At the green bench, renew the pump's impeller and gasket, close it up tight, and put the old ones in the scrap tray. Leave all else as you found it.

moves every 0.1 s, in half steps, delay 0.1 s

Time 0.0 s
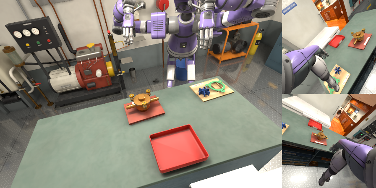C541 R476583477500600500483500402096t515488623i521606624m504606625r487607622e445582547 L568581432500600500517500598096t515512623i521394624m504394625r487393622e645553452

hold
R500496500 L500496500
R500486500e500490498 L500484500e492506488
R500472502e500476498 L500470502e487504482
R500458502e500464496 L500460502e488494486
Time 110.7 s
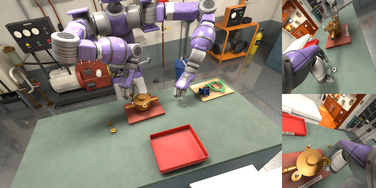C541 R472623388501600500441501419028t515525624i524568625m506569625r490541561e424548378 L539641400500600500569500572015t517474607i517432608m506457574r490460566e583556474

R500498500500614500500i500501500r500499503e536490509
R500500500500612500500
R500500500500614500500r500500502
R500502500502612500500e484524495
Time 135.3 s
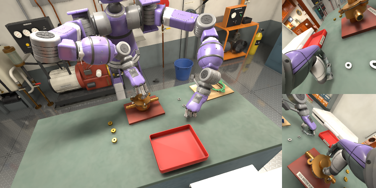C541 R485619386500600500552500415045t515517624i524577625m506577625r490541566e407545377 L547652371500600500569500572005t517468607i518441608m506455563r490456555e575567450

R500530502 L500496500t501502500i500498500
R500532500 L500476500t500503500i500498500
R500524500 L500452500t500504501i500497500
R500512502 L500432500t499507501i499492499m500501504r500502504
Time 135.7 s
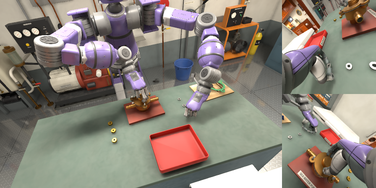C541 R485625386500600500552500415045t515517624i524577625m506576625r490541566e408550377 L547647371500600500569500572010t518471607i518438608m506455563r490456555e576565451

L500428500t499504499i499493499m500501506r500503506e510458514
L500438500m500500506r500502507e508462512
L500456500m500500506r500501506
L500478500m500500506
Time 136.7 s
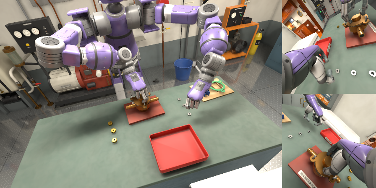C541 R485626386500600500552500415045t515517624i524577625m506577625r490541566e408550377 L547633371500600500569500572017t517475606i517431608m506456574r490459566e578557453

Lt500525517i501472516m498478542r499492538
Lt498532512i503469509m498445545r497456553
Lt499525504i505480502m499447529r498439541
Lt498512500m500459509r499448517
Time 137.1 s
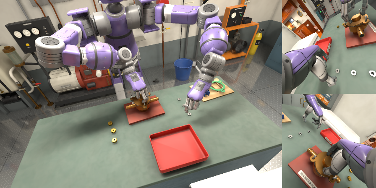C541 R485626386500600500552500415045t515517624i524577625m506577625r490541566e408550377 L547633371500600500569500572064t517498624i517403625m504436617r489451605e578557453

Lt499505499i502498500m500482500r500472501
Lr500486498
hold
Rt500504500i500498500m500498500 Lr500496499
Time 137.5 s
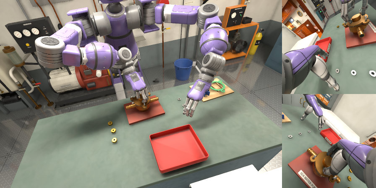C541 R485626386500600500552500415045t515517624i524577625m506577625r490541566e408550377 L547633371500600500569500572096t515512623i521394624m504395625r488397622e578557453

Rt500506500i500496500m500496500
L500500500500498500500
Rt500504500i500496500m500496500
Rt500504500i500496500m500496500 L500500500500500500500
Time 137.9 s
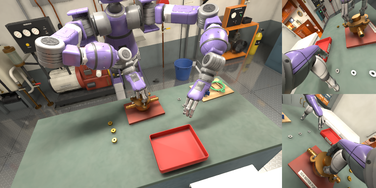C541 R485626386500600500552500415037t515522624i524573625m506573625r490541566e408550377 L547633371500600500569500573096t515512623i521395625m504394625r488393621e578557453

Rm500496500
Rt500498500i500496500m500501500
Rt500504499i499499500m500498499
Rt501513497i499496499m500495498r500500498
Rt502520495i499493498m500491497r500500497
Rt501515497i499494499m500494499
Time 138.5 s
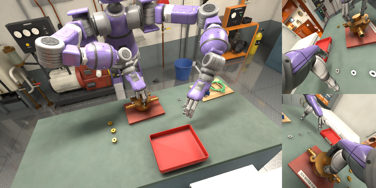C541 R485626386500600500552500415032t515523624i524570625m506571625r490541565e408550377 L547633371500600500569500573096t515512623i521395625m504394625r488393621e578557453

Rm500493499r500500497
R500498498i499494499r500500497
R500494498m500493498
R500488500r500501497
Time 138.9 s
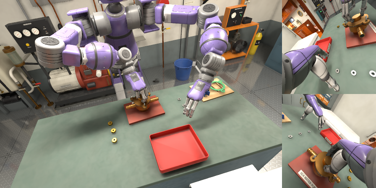C541 R485625386500600500552500415031t515524624i524570625m506571625r490541561e408550377 L547633371500600500569500573096t515512623i521395625m504394625r488393621e578557453

R500476500t501515496i499493498m500492497
R500468500t501517496i499492498m500491497r500501497
R500462500t502519495i499491498m499490497
R494462498500502500500t502520495i499491498r500501498
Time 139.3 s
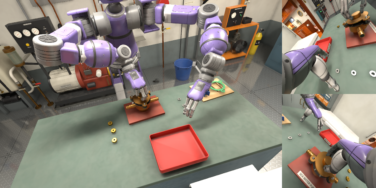C541 R485621386500600500552500415031t515524624i524570625m506571625r490542558e407546377 L547633371500600500569500573096t515512623i521395625m504394625r488393621e578557453

R480466491e470472505
R459474483r500501499e450476510
R433486476500502500500e423484517
R413492467500504500500 L500496500
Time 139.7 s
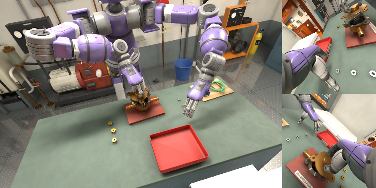C541 R479615384500600500551500414030t515525624i524570625m505571625r490543556e397542379 L547633371500600500569500573096t515512623i521395625m504394625r488393621e578557453

R401494461500504500500 L500480500
R395498460502504500500 L498466502
R395498460500504500500 L494444502500502500500
R393498460500504500500e388506574 L486430504500504500500
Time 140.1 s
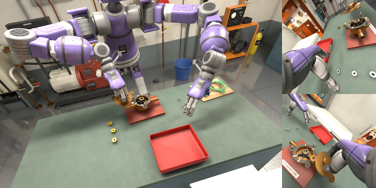C541 R458614375500600501549501413030t515525624i524570625m505571625r490543556e370543390 L547628371500600500569500573096t515512623i521395625m504394625r488393621e579554455

R395498460500504502500 L466436509500508500500
R397498459500504502500t501519494m500490496 L446454514500512500500e500474502
R395498460500504500500e415536593 L423472519500518500500e494476486
R397502459500504500500 L405490523502522500500
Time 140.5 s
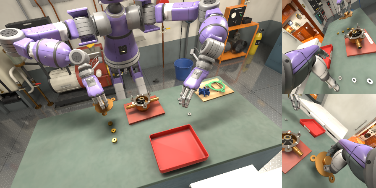C541 R438614368500600501547501412030t515525624i524570625m505571625r490543556e355545403 L540617373500600500573500569096t515512623i521395625m504394625r488393621e579550456

R407516465 L395500526502522500500
R427532472498502500500 L395500526500522500500
R451560482 L397500526500524500500e481490459
R474582489500502502500 L397500526500524502500e479488457
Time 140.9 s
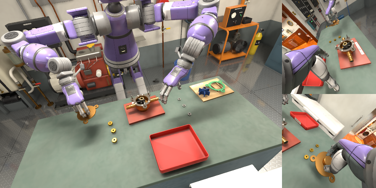C541 R418618361500600500545500411030t515525624i524570625m505571625r490543556e343552419 L519616378500600500583499556096t515512623i521395625m504394625r488393621e577548450

R490590494 L395500526500524502500e474490453
R500582498e515520475 L399502525500522500500e468492447
R502558500 L411504523500520500500e466492449
R500540504 L423506521500516502500
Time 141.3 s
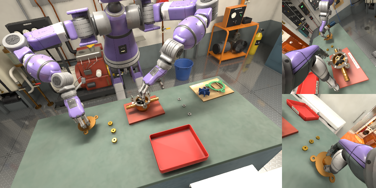C541 R415635359499600501544501410030t515525624i524570625m505571625r490543556e345555416 L497616384500600500591500541096t515512623i521395625m504394625r488393621e571545440

R502512500 L448506514500510502500
L472508509500506500500
Rt500519495i499490498 L490504504500504500500
hold
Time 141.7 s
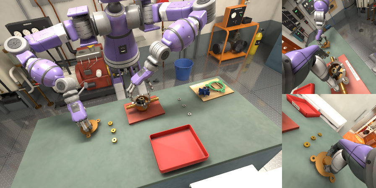C541 R415641359499600501544501410030t515525624i524570625m505571625r490543556e346557414 L485617387500600500594500533096t515512623i521395625m504394625r488393621e566545433

R500498500
R500498500500500498500
hold
L500500500
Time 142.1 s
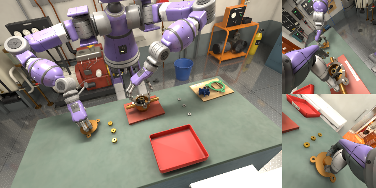C541 R415641359500600501544500410030t513525624i524569625m506571625r490543556e346557414 L485617387500600500595500532096t515512623i521395625m504394625r488393621e566545433

hold
hold
L500506500
L500514500
Rt503520495 L500526500
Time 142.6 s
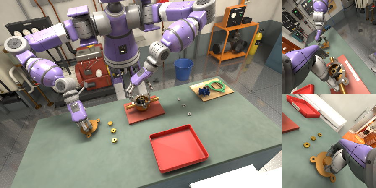C541 R415641359500600501544500410030t513525624i524569625m506571625r490543556e346557414 L485618387500600500595500532096t515512623i521395625m504394625r488393621e566546433

L500536500
L500540500
L500540500e494516492
L500532500
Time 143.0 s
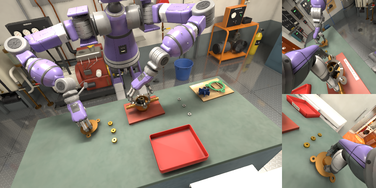C541 R415641359500600501544500410030t514525624i524569625m506571625r490543556e346557414 L485625387500600500595500532096t515512623i521395625m504394625r488393621e565550431

R500498500 L500524500
hold
L500504500
hold
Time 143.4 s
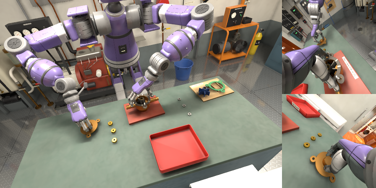C541 R415641359500600501544500410030t514525624i524569625m506571625r490543556e346557414 L485630387500600500595500532096t515512623i521395625m504394625r488393621e564552431

hold
Lt500493501i500503501m500503500r500503500
Lt500491501i500505501m500505500r500505500
Lt500492501i500505501m500505500r500505500
Lt500494500i500502500m500505500r500505500
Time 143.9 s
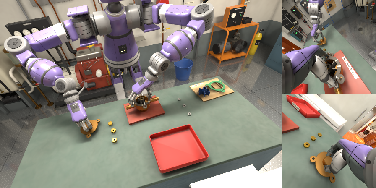C541 R415641359500600501544500410030t514525624i524569625m506571625r490543556e346557414 L485630387500600500595500532091t515505624i521401626m504398625r488397622e564552431

Lt500499500i500494498m500505500r500505500
Lm500505500r500505500
Lm500505500r500505500
Lt500495501i500497499m500501500r500502500
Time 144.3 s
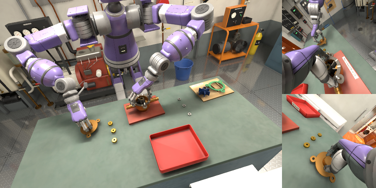C541 R415641359500600501544500410030t514525624i524569625m506571625r490543556e346557414 L485630387500600500595500532089t516505624i521400626m504403625r488404621e564552431

Lt500489501i501500500
Lt500486501i500501500m500501500
Lt499489501m500503500
Lt499491501i500501500m500504500
L500498500
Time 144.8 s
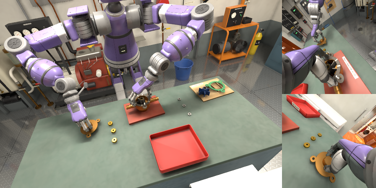C541 R415641359500600501544500410030t514525624i524569625m506571625r490543556e346557414 L485630387500600500595500532085t516501624i521401626m504402625r488404621e564552431

L500496500
L500490500t499490501
L500484500
L500476500
